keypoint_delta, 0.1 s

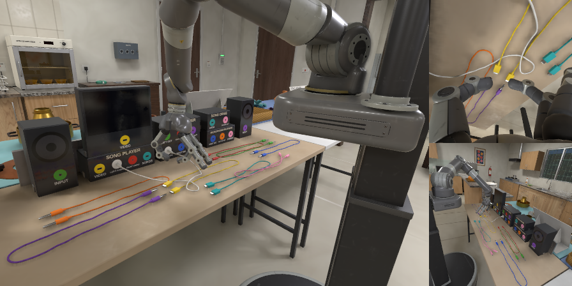R -137 346 799, -7 99 -12, 96 3 -28, 29, tips 0 -27 158, 30 125 157, 0 25 160, -30 125 157. Base. Camera 437, 1 32 95, 100 -4 0

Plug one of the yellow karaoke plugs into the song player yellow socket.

R496506498493498498496496481t500500501i500500500m500500500r500500500 B500500500
